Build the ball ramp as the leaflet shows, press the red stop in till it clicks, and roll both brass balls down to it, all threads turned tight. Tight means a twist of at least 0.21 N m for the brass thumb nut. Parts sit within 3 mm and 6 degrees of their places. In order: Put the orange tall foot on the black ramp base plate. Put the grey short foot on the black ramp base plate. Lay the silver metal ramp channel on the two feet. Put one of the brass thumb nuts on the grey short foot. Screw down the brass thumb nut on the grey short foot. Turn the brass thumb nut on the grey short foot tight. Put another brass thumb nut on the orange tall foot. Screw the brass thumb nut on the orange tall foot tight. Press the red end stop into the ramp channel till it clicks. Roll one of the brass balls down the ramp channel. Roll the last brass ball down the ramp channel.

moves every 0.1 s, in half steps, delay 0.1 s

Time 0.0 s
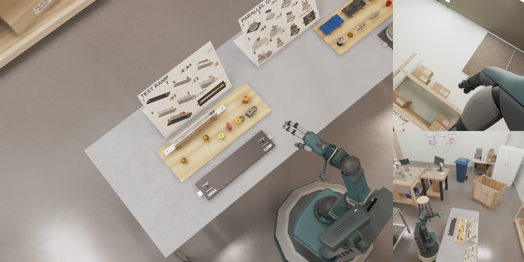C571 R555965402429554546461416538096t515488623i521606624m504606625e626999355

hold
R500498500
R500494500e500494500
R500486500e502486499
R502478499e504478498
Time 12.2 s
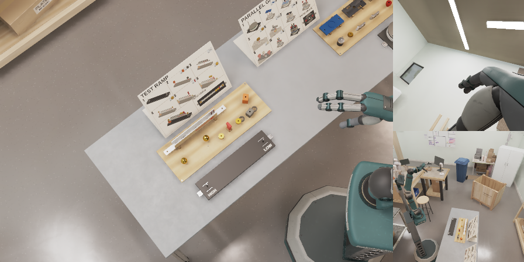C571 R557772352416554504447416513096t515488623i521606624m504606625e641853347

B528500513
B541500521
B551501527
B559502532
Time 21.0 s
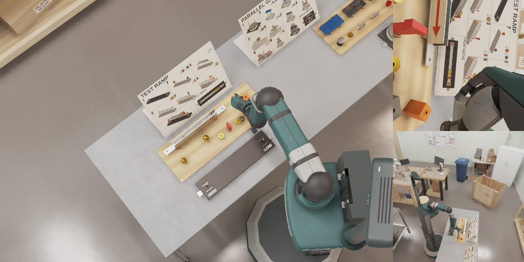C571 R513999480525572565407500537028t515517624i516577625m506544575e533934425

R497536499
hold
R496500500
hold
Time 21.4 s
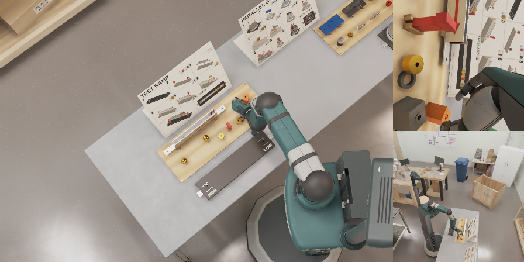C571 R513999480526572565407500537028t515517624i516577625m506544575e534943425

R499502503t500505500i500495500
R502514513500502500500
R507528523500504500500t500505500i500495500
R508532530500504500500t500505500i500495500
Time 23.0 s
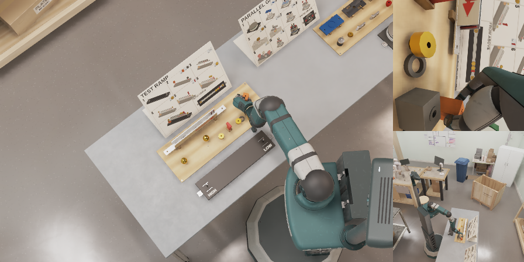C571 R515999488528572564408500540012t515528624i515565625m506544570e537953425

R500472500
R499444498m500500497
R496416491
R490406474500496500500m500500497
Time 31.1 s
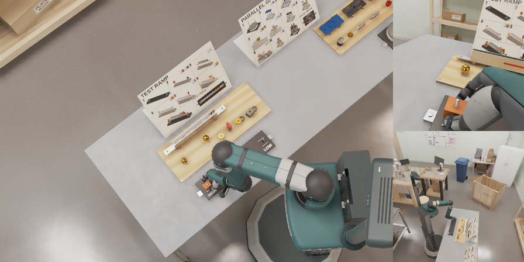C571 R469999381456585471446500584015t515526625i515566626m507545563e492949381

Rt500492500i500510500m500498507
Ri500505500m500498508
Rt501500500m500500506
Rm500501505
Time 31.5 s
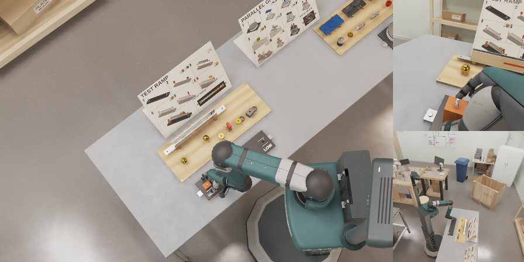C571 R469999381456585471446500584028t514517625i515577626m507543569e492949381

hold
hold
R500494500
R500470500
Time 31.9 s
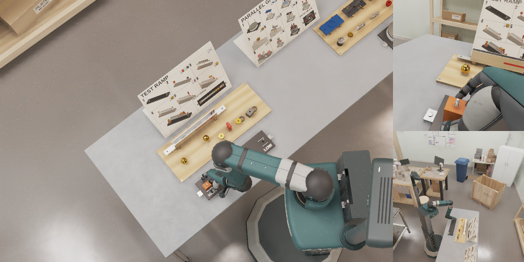C571 R469999381456585471446500584028t515517625i515576626m507543574e492949381

R503444505502500499500
R517432530509500496500
R533438555515500490500
R547462580522500485500
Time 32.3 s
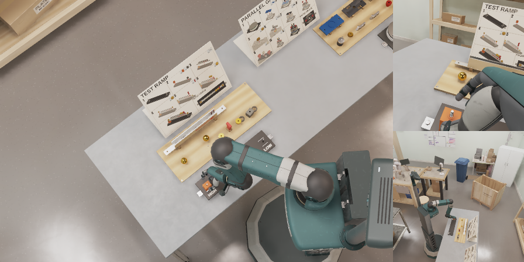C571 R470999383457586474446498584028t515517625i515576626m507544574e492939383

R555486596526498481500
R558498603527498478500
R559500605526498476500
R560498607524496475500
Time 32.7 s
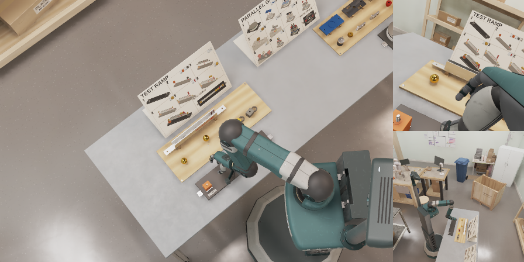C571 R481999402468594489444491582028t515517625i515576626m507544574e501931397

R560498607523496474500
R562500606520494473500
R562500606520494473500
R563500607519492471500
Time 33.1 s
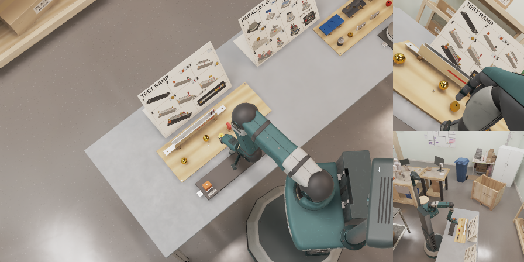C571 R494999424486599504439488579028t515517625i515576626m507544574e513928411

R563500607517490472500
R561498608515490471500
R560500607513488472500
R558506598513488472500
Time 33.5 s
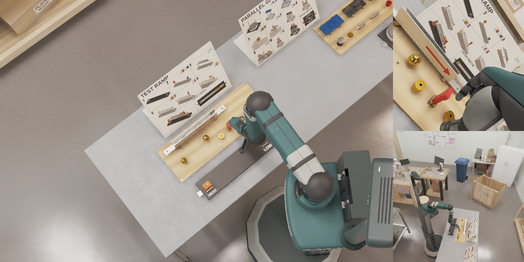C571 R506999447506598517432492573028t515517625i515576626m507544574e526925420

R553514588510488475500
R538530561507492483500
R521542534504494489500
R510530511
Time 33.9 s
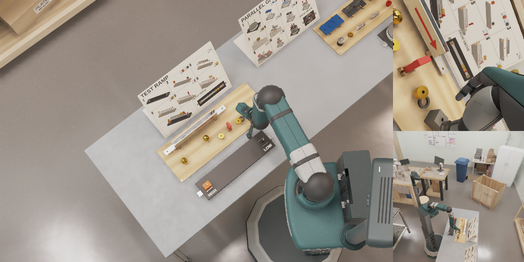C571 R517999465521595525426499567028t515517625i515576626m507544574e535929425

R504510503
hold
hold
R502520504500502500500t500506500i500494500
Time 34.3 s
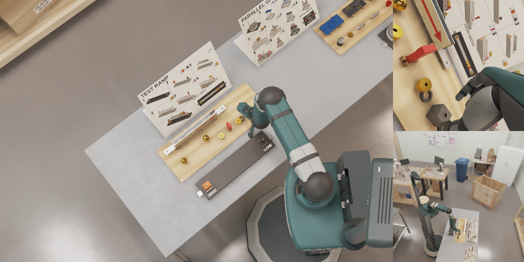C571 R518999467523594526425500566028t515517625i515576626m507544574e535932426

R506538508
R510542511500504500500i500493500
R510538511t500505500i500493500
R506530508t499505500i500493500
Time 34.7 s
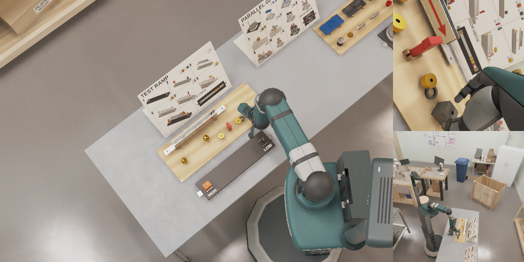C571 R519999468523594525426500567020t516522625i515571626m507544574e536938427

R504520505500502500500i500493500
R503510501t500505500i501493500
Rt501504499i501494498
R500502500t502510497i502489496m500500498
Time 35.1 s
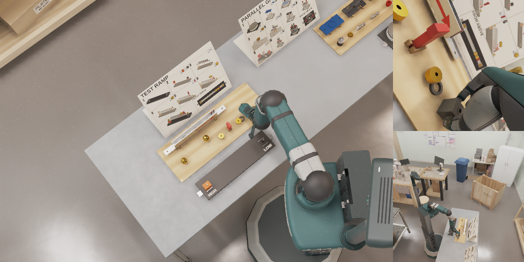C571 R520999470523594525427500568014t515526625i515565626m507544574e537943427

Rt502516495i502484494m500500497
Rt502517495m500500497
Rm500500497
Rm500500497
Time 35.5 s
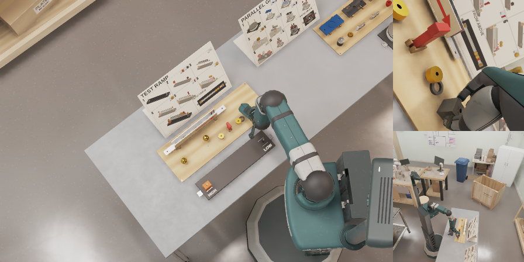C571 R520999470523594525427500568012t515527624i515563625m507544571e537943427

Rm500500497
R501496497
R504480489m500500497
R510462475
R520456448
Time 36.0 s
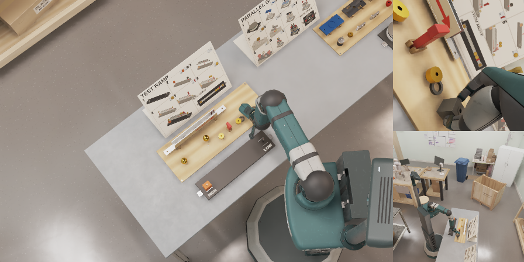C571 R521999469523594525427500568012t515527624i515563625m507544567e537942427

R529460426m500500497
R535462410500500500500
R538464404
R537466407m500501499
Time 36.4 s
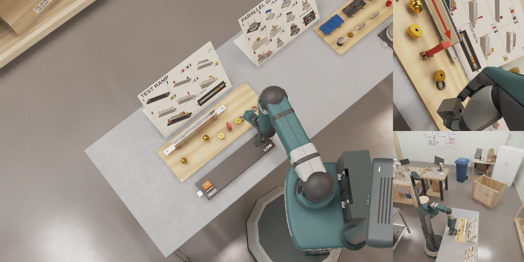C571 R526999455523594525426500568012t515527624i515563625m507544564e537932427

R535470415500498500500
R529480431
R523490447
R512498470
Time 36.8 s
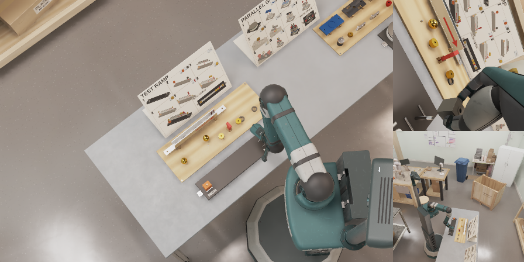C571 R533999437522594525426500567012t515527624i515563625m507545563e537928426

R505500491
R502500499
hold
R500502500
R500508500t501514497i502486496
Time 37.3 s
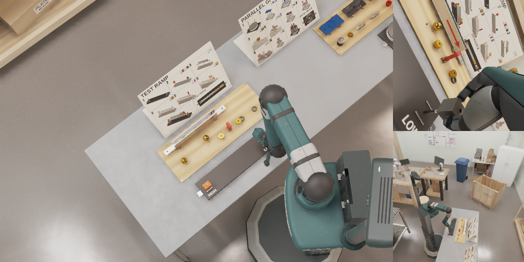C571 R535999433523594525426500567012t515527624i515563625m507545563e536929426

R500516500t501513497i502487496
R500518500i502488496
R498518501t501512497i502488497
R498524501
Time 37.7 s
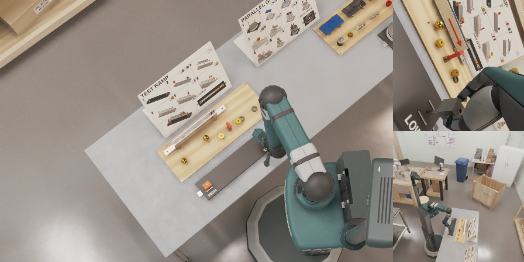C571 R535999433523594525426500567013t515527624i515563625m507545563e536932427

R500530500i502489497
R500532500t501511497
R500530500498502501500
R500522500494510505500
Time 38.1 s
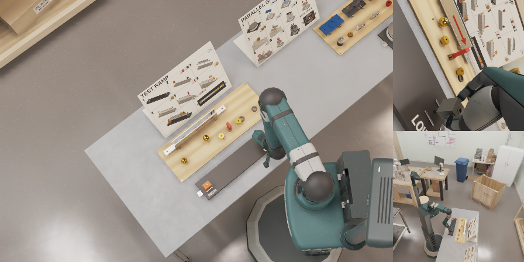C571 R534999434523594525426500567013t515527624i516564626m507545563e536937427

R501516502490518511500
R502514504489524514500
R502512504488522512500
R501506502493514508500
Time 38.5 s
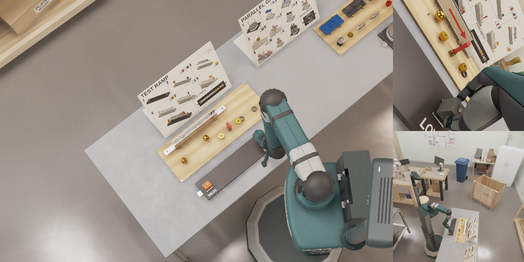C571 R534999434519597517434500575013t515526624i516563626m507545563e537940427

hold
R500500500
hold
hold
R499502503498502501500
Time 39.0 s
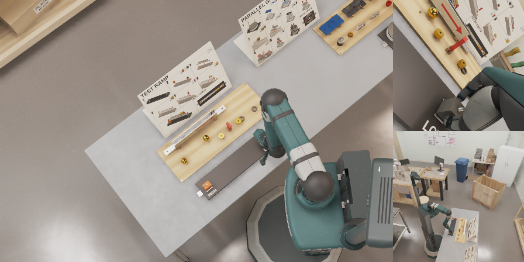C571 R534999434516598513439500579013t515526624i516563626m507545563e538940427

R498504505
R499502507
hold
R500500500
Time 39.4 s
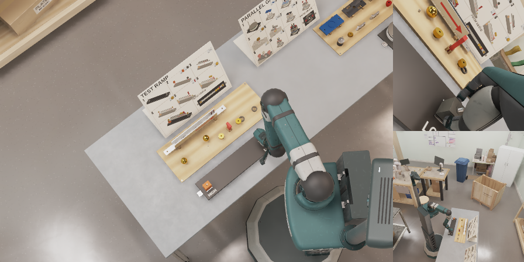C571 R534999434516598512440500580013t516525624i516562625m507545563e538941427

R500502496
R501502493
R502500490
R502500490
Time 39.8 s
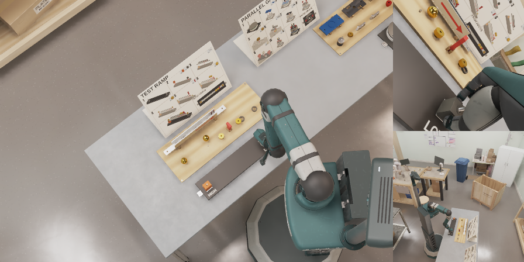C571 R535999434516598512440500580013t516526624i516563626m507545563e538941427

R502502495
R500502500
R500502504
R498502505
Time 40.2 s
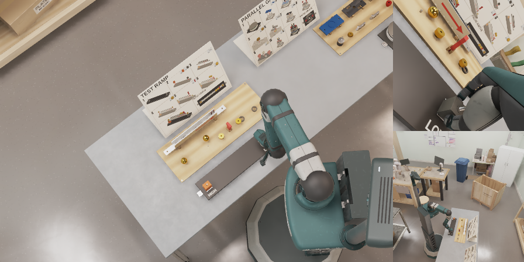C571 R535999433516598512440500580012t515528624i515565626m507545563e538941427

R498502505
R499502503
R502502499
hold
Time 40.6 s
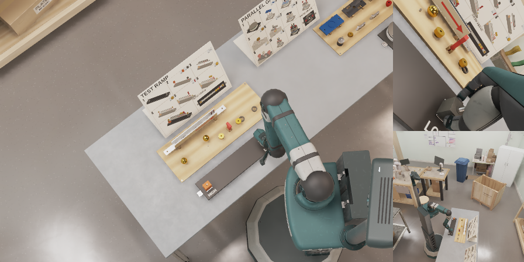C571 R534999434516598512440500580013t516526624i516563626m507545563e538941427

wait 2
Rt501505499i501494499
Rt501500500i500499500
R499500498t500498500i500502500
Rt500496500i500504500
Rt500490500i500512499m500500502
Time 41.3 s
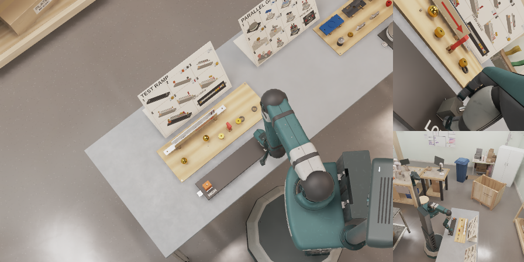C571 R535999434516598512440500580016t516525624i516565626m507545563e538942427

Rm500499506
Rt500496500i500507500
Rm499500506
Rm499500506
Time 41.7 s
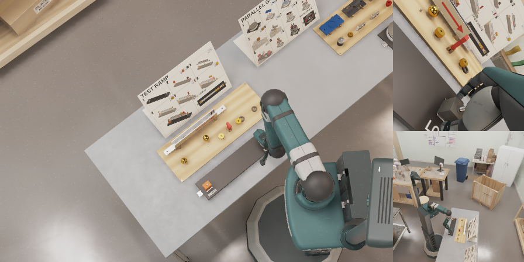C571 R535999434516598512440500580028t516517624i516576625m507544568e538942427

hold
R500482500
R498454501
R480436505499500503500m500500501
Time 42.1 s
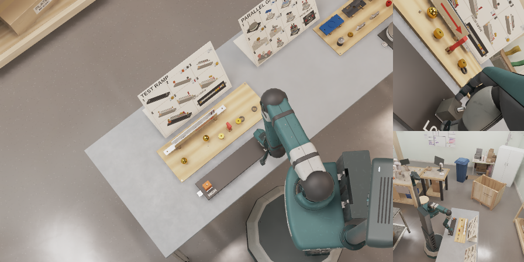C571 R534999434516598512440500580027t516518624i516576626m506544574e538940427

R447434514496496506500
R415450521495494509500
R390474526494492510500
R380492527492494511500
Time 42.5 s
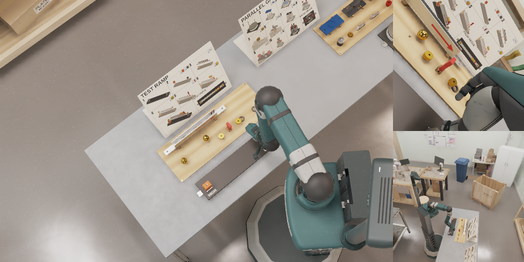C571 R522999437511599510437499578027t516518624i516576626m506544574e532927424

R376496528493496512500
R373496527493498512500
R373496527492500511500
R375496527490500511500
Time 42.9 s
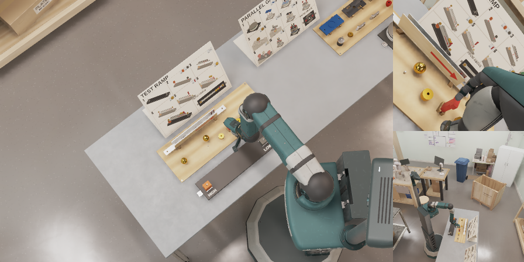C571 R496999443503600504435499576027t516518624i516576626m506544574e521924417

R375496527492502511500
R380496527492504511500
R386496526492504511500
R401496521493504508500
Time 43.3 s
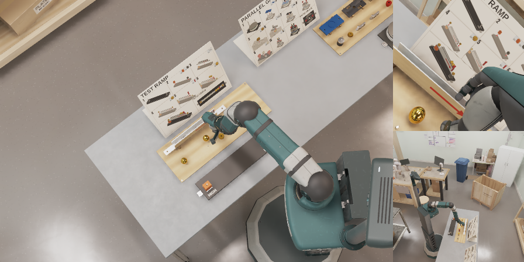C571 R470999449496600497437499577027t516518624i516576626m506544574e513927411

R422496517495504507500
R450498511
R478498504499500503500
hold
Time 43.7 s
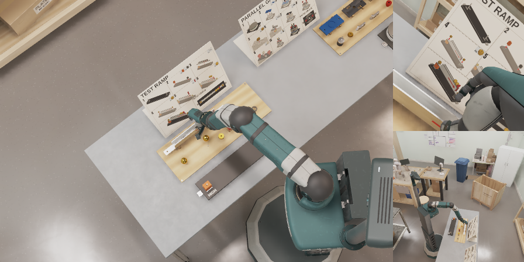C571 R456999452492599493438500579027t516518624i516576626m506544574e509932408

R499500498
hold
R499512498t499505500i499494499
R498528496
